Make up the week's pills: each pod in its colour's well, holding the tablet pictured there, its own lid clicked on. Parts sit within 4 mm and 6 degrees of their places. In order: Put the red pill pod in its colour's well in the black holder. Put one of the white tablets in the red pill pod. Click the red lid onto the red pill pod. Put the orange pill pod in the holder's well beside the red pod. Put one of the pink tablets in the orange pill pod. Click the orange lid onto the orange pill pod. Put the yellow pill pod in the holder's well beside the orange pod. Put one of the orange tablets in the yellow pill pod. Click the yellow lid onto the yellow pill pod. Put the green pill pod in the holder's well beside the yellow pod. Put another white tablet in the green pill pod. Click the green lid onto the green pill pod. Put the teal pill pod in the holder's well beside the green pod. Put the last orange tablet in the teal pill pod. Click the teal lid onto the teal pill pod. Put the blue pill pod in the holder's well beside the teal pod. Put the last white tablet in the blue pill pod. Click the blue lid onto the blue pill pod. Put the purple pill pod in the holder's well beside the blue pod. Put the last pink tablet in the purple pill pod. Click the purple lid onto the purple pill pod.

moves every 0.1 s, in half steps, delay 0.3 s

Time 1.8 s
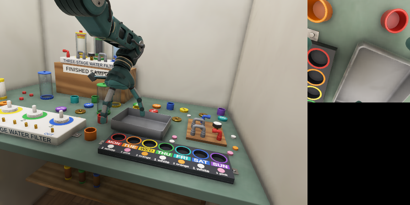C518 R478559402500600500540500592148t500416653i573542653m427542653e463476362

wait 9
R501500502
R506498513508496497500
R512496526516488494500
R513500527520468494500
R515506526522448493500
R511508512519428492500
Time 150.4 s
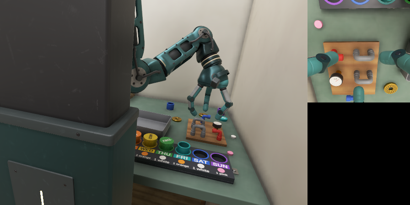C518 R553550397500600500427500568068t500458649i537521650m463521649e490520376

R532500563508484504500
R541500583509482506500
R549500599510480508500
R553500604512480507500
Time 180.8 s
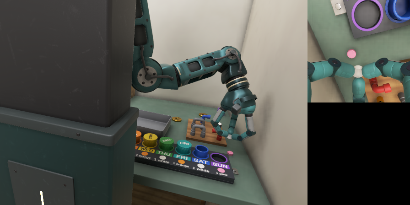C518 R568561379500600500440500580012t500484636i512507636m488507636e499518376

R441520469500460500500
R463530481500474500500
R482534491498488501500
R493530497
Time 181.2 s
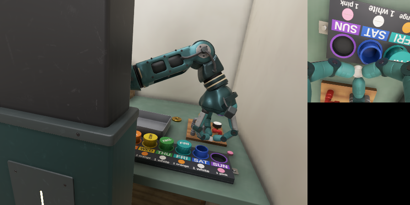C518 R550561369500600500412500548012t500484636i512507636m488507636e473520369

R499520498i492495494m508495494
R500510500500500500500
hold
hold
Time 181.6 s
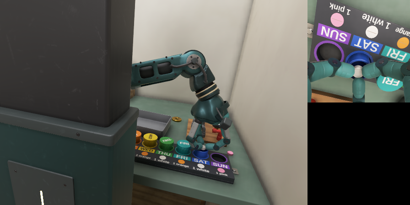C518 R546567368500600500408500540012t500484636i512507636m488507636e465519368

R498500501
R497500502t500505497i494496495m506496495
Rt500502499i498499499m502499499
Rt500499500i501500500m499500500
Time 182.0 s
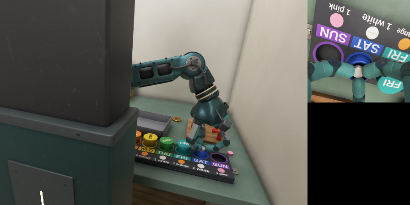C518 R546568368500600500408500540012t500484636i512507636m488507636e465519368

Rt500498500i501501500m499501500
Rt500497500i502501500m498501500
Rt500497500i503502500m497502500
Rt500494500i505503500m493504500
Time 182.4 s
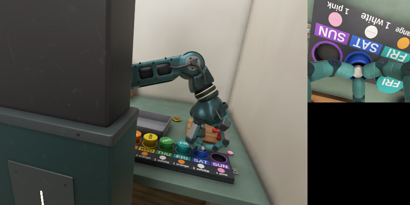C518 R546568368500600500408500540013t500484636i512507636m488507636e465519368

hold
Rt500495500m496502500
Rt500499500
hold
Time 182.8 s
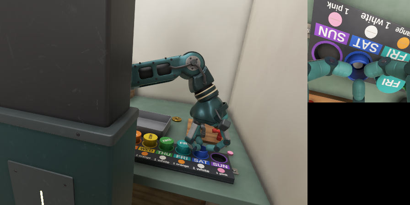C518 R546568368500600500408500540022t500479636i516509636m484509636e465519368

Rt500501500
R500498500
R498490504t500501500
R498480508t500501500
R499472513
R500470514
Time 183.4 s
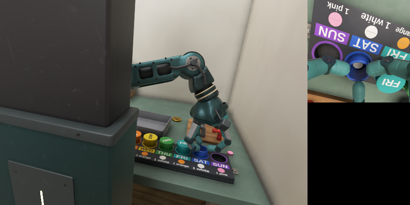C518 R546568368500600500408500540027t500477636i518510636m481511636e465519368

R499476513
R500486507
R499494503
hold
